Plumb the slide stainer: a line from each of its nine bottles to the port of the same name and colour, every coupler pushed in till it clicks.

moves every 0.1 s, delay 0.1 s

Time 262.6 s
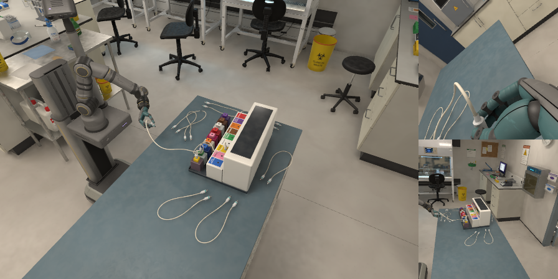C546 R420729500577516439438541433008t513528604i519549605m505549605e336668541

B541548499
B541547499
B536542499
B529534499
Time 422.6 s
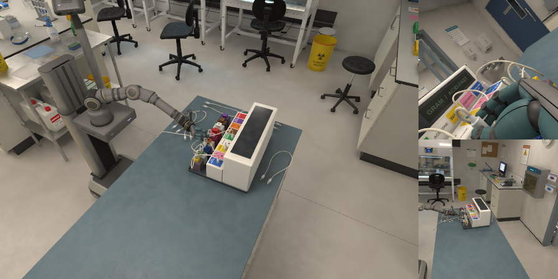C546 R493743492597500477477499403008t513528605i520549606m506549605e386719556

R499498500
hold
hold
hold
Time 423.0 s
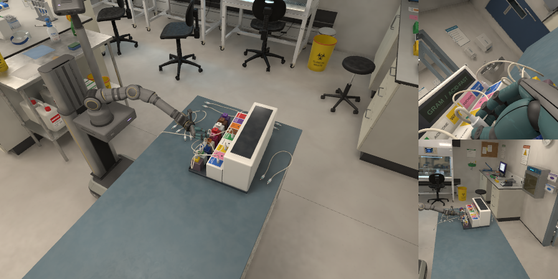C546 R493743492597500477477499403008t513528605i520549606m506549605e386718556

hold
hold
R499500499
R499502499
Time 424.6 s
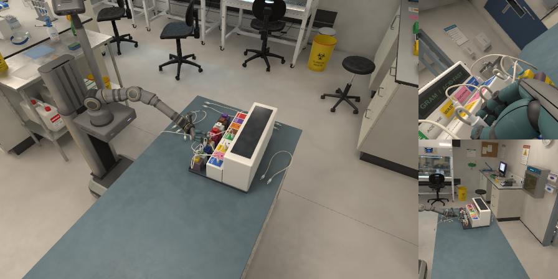C546 R493748492597499477477500403008t513528605i520549606m506549605e386722556

hold
hold
hold
hold
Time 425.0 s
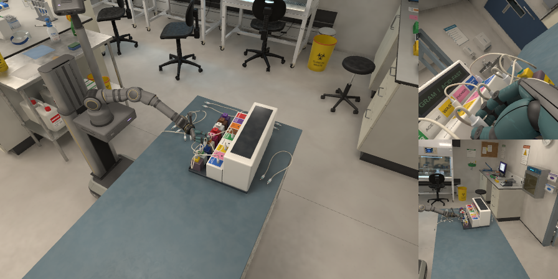C546 R493749492597499477477500403008t513528605i520549606m506549605e386722555

hold
hold
R499502499
R499506499t503528487i497486494m499487494
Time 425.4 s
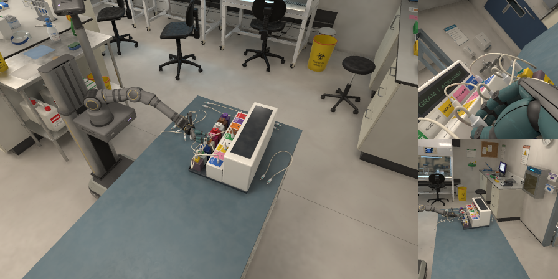C546 R493749492597499477477500403008t513528605i520549606m506549605e386722555

R499509499t506539476i496479490m498481489
R499511499t506540475
R499513499i496478489
R499515499m497480489
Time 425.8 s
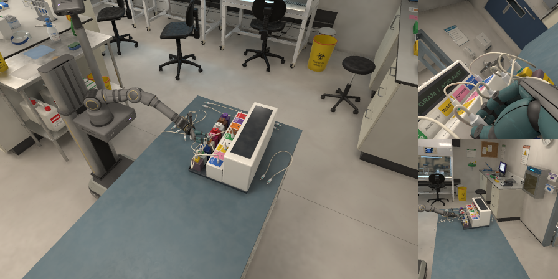C546 R493750492597499477477500403007t514529605i520549606m506549605e387723555

R499518499t504540475
R499520499
hold
R500518498
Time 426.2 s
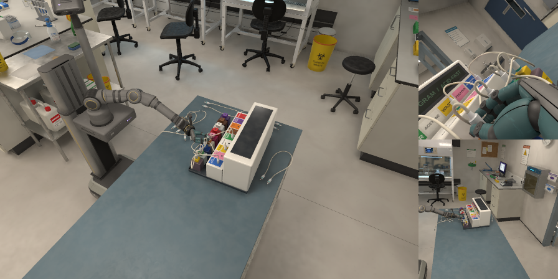C546 R492751492597497477477499403007t517530605i522550606m507549606e387725555

hold
hold
hold
hold
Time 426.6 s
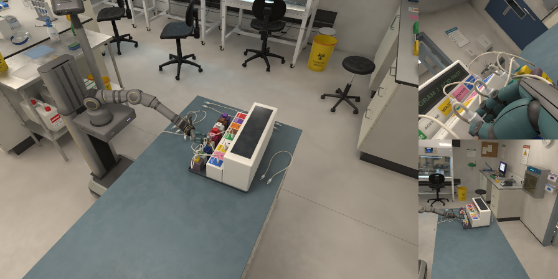C546 R492751492597497476476499403007t518530605i522550606m507549606e387726554

R499507499t501538477i494478490m496480489
R499499499t498523489i496489495m497490494
R499497499t496500498i498503499m498503498e499490508
Rt496487500i500511499m499511499
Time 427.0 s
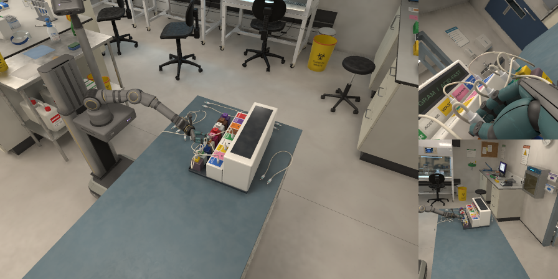C546 R492751492597498477477499403007t517530605i521550606m507550606e387725555

R499499499t497486500i500512500m500513500
R498499499t497486500m499512500
R495498501t499495500i500503500m499508500
R489498501
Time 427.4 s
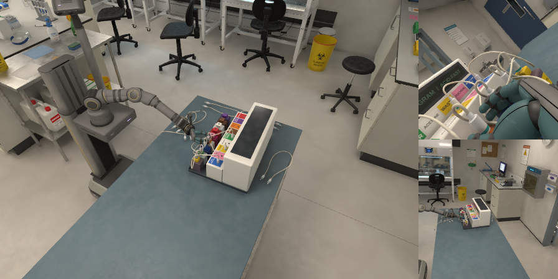C546 R492750492597499477477500403031t513517604i520562605m506561605e386723556

R478498503t500501500
R470498506t500501500
R468498507m500498501
R473499506m500496500
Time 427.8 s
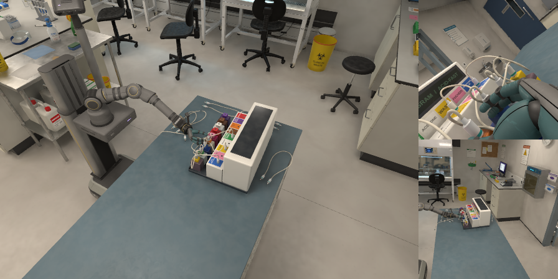C546 R487750493597499477477500403035t513516604i520562605m505566605e385718561

R483500503m500496500
R491500501
hold
hold
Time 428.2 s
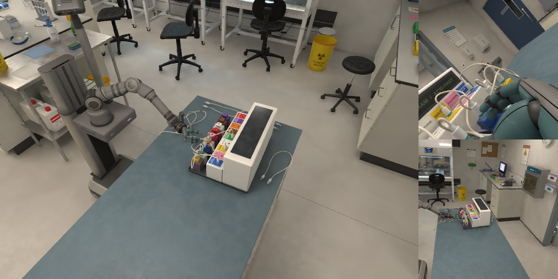C546 R480750495597499477477500403033t513517604i520562605m505562605e384713566

hold
R493500504500501501500t500497500i500503500m500503500
R485499510501502502500t500491500i500509500m500509500
R468499522501504503500e486477526
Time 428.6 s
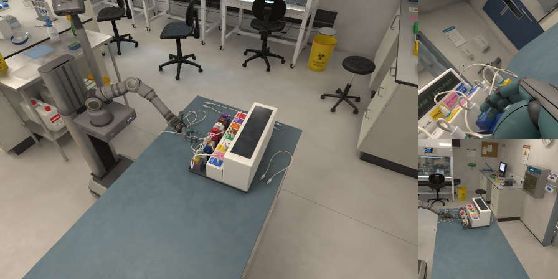C546 R479750495597500476476500403036t512515604i520563605m505563605e383713567

R453498532502505504500e477467535
R439498541502507506500e468459540
R431498547503508507500e460454537
R426499549503509508500e455453531
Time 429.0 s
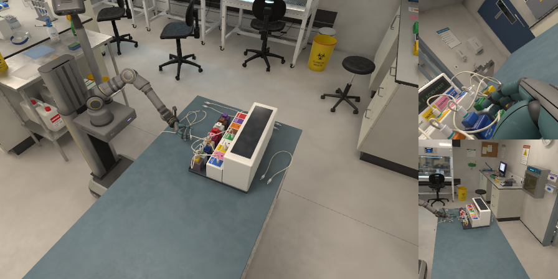C546 R465750506596505471471500404050t512508604i520570605m505571605e377704576

R425499551503510508500e452455524
R424499551503510508500e450457516
R424499551503510508500e450460509
R425501550503509508500e452465503
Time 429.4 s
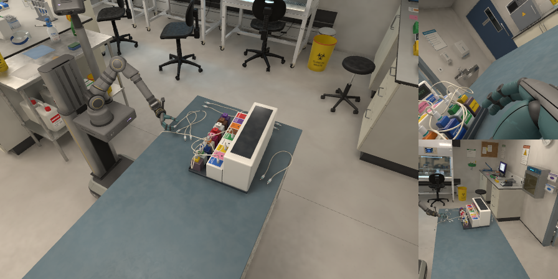C546 R441749522592514462462501408050t512508604i520570605m505571605e363689585

R428505549503510508500
R438518547503511507500
R450532544503512506500
R465552539503514505500
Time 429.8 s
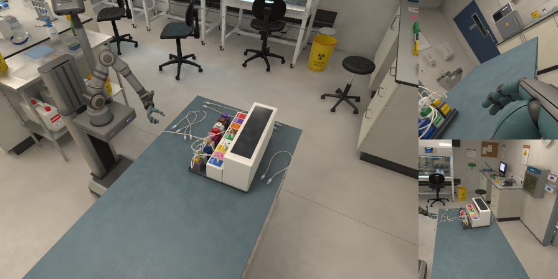C546 R421751536587522455454500411050t513508604i520570605m505571605e349679586

R476567535503515505500
R480575527503518505500e531556535
R479575519503521504500e532559527
R474565505503526503500e531553515
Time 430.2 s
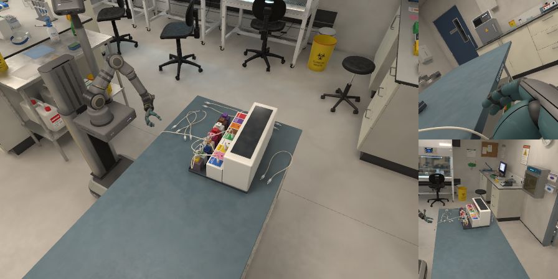C546 R410773548575528441438500421050t513508604i520571605m505571605e354690596

R471554494502528502500
R473539488502525501500
R479527487501520500500
R487514491501512500500
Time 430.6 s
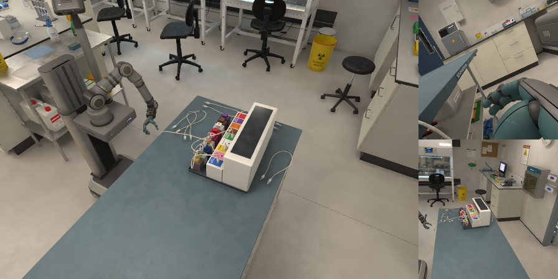C546 R402789547557530424420499440050t513508604i520571605m505571605e363706600

hold
hold
hold
R500500499
hold
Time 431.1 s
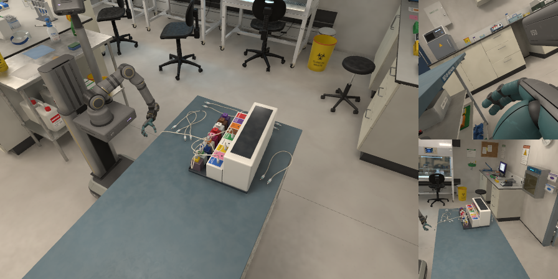C546 R398792545549531418414500448050t513508604i520571605m505571605e366709598

hold
hold
R500500499
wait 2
R508498498505500504500
R517497498511500508500
R528495495518501513500
R533496493521501515500
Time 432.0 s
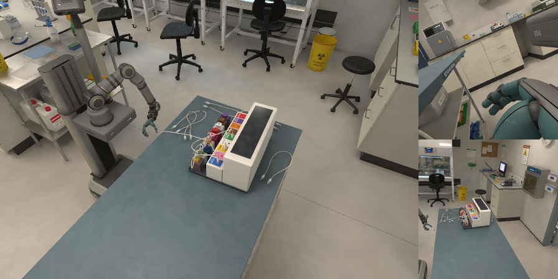C546 R401792545547538421414499449050t513508604i520571605m505571605e367708597

R530502487517500513500
R524508483511500508500
R516512483
R510511485
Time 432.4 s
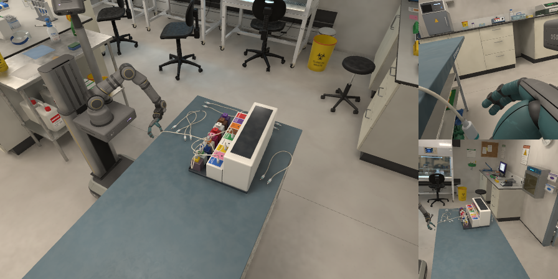C546 R410794541540557429414497449050t513508604i520571605m505571605e372703587

R505507490
hold
R501501497
hold
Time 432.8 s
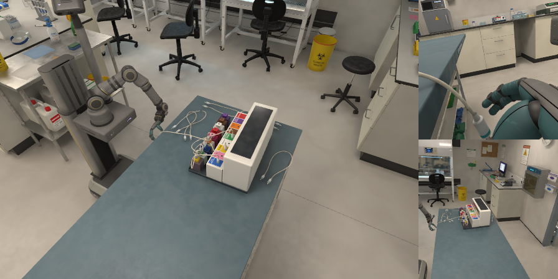C546 R412796538540558429414497449050t513508604i520571605m505571605e374706586

R500500499
hold
Rt500507500i500494500m500495500
R499499499501500500500t500512500i500489500m500489500
R499499499502500500500t500513500i500488500m500488500
R499499499503499501500t500511500i500489500m500489500
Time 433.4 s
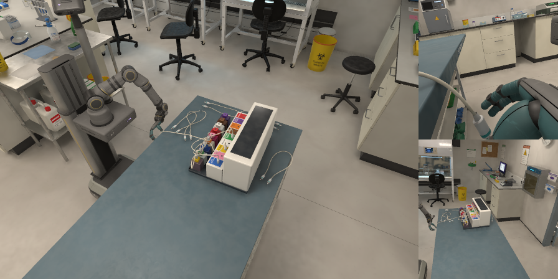C546 R412796538540558429414497449044t513511604i520567605m505568605e374706586

R500499499503499501500t500503500i499498500m500499500
Rt500499500i500498500m500499500
R500499499502500500500t500501500
Rt501506499i500496499m500496499
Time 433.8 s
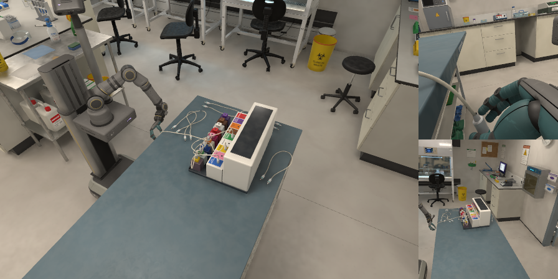C546 R412796538540560431415497448024t513521604i520557605m505558605e374704585

Rt500502500i500498500m500498500
Rt500503500i500498500m500499500
Rt500507498i499496499m500497499
Rt500501500i500499500m500499500
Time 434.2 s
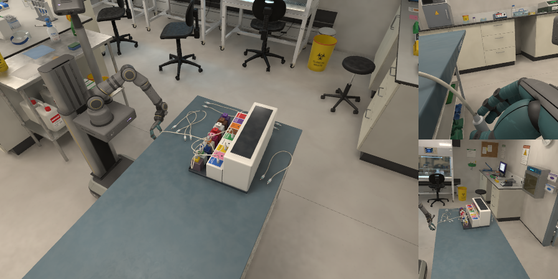C546 R412796538540561432415498448019t513524604i520554605m505556605e374704584

Rt500500501i500498500m500498500
Rt500501501i500497501m500497501
Rt500503500i500496500
Rt500505500i500495500m500496500
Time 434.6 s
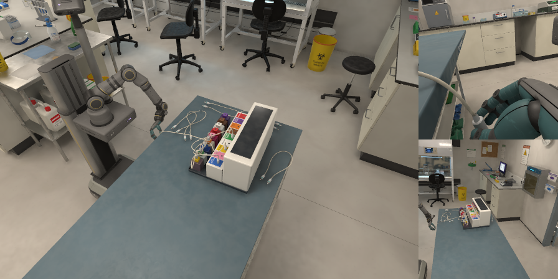C546 R412796538540561432415498448014t513526605i520552605m505553605e374704584

Rt499500500i500499500m500495500
Rt500499500m500495500
Rt501506498i499496499m500499499
Rt502514496i499493498m500498498
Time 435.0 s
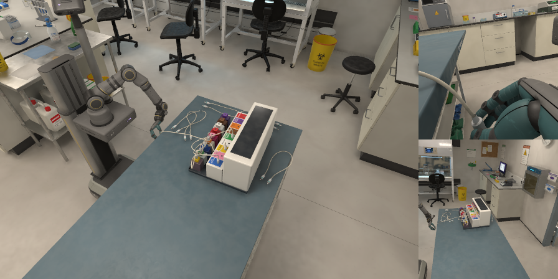C546 R412796538540561432415498448011t512526605i520550606m505549606e374704584

Rt502519494i499491497m500495497
Rm500494497
Ri498490496m500493496
hold
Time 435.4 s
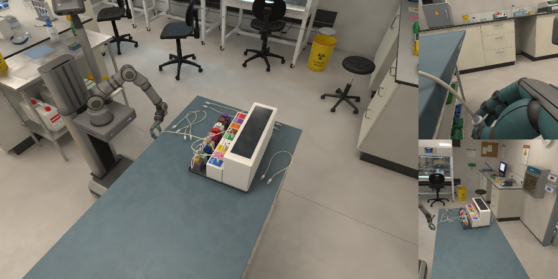C546 R412796538540561432415498448008t513529604i521549606m506550605e374704584

Rm499493497
hold
hold
R500493499501499497500
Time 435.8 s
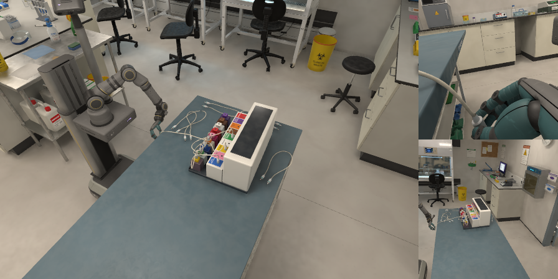C546 R412796538540561432415498448008t512529604i520549606m505550605e374704584

R502484499503497493500e488481502
R504467499505494486500e476463500
R506453499508491479500e464450497
R508440499509489474500
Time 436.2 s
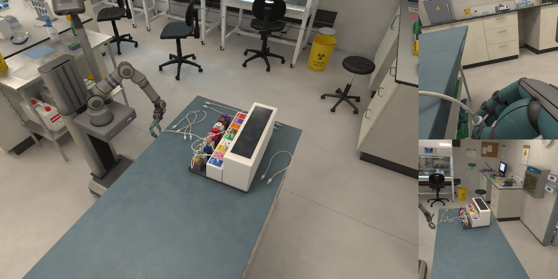C546 R413790538548559435417507445008t512529604i520549606m505550605e371699585

R509434498510488471500
R508432494509490473500
R508434487507494477500
R507436476504500484500
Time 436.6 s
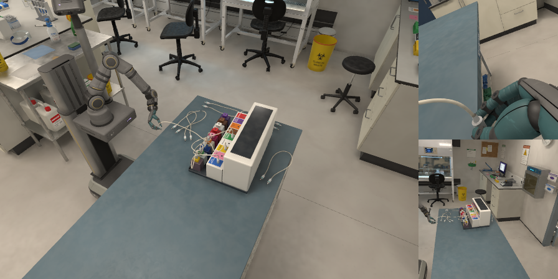C546 R416772538569549447429534438008t512529604i520549606m505550605e355680580

R507437466501505491500
R506439457498509497500
R505440452496512500500
R504443453496513502500
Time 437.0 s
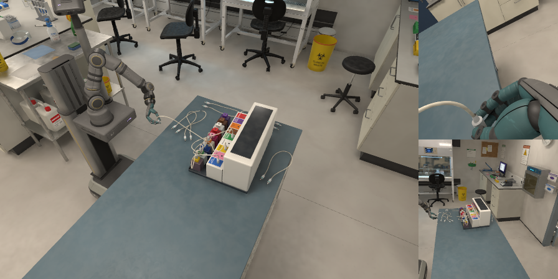C546 R419749528574540446432545442008t512529604i520549606m505550605e343670568

R504447456496513502500
R503458465497510502500
R502469473497507501500
R501483484498504500500
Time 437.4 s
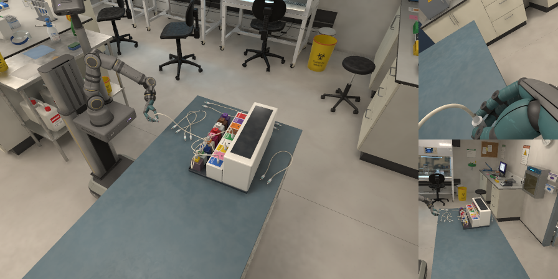C546 R420733514565540435424541449008t512529604i520549606m505550605e341668563

hold
hold
R500499499
hold
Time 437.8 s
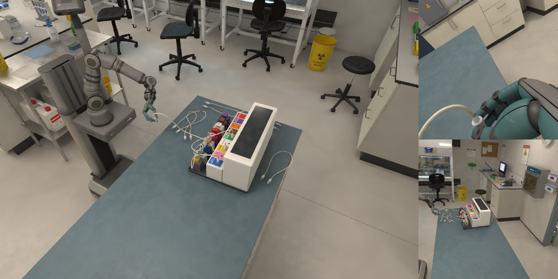C546 R420730511563539433423541451008t512529604i520549606m505550605e341668562

hold
B501503500
B506511500
Rt503517494 B512524500
B519537501
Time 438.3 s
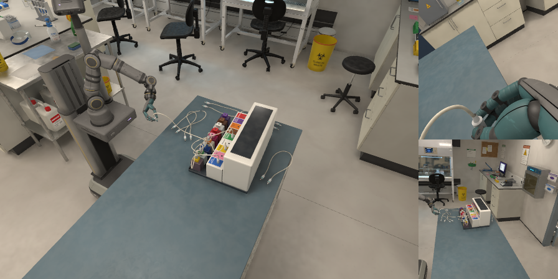C546 R420729512563539433423541451008t512529604i520549606m505550605e342668563

B523548501
B527555501
B529559501
B530560501
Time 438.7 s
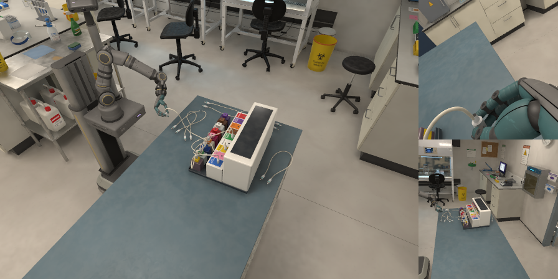C546 R434729521563539433423541451008t512529604i520549606m505550605e358668574

B529558501
R500500499 B526552500
B522543500
B516532500
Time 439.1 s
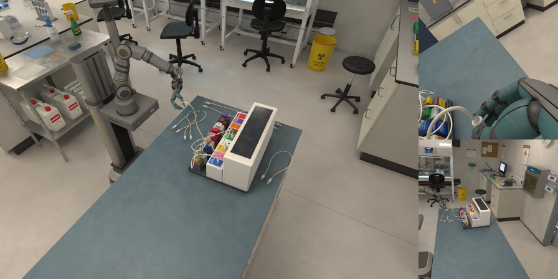C546 R458730538564539433423540450008t512529604i520549606m505550605e379668589

B509519501
hold
hold
hold
